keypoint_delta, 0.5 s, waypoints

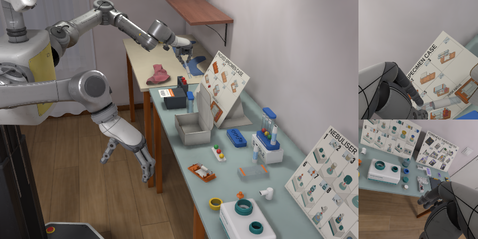R -137 582 809, -17 98 5, 94 17 -28, 104, tips 9 -10 133, 25 112 135, 6 113 135, -11 113 131. L 32 648 1777, 9 94 33, -94 18 -28, 2, tips 16 -37 134, 17 -61 135, 7 -49 68, -11 -46 60. Base. Camera 965, 0 48 88, 100 0 0

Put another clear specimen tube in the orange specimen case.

R500500499500499501500499501t500500500i500500500m500500500r500500500 L497523410523507457513508458t503481493i504519492m500501501r500501500 B500500500
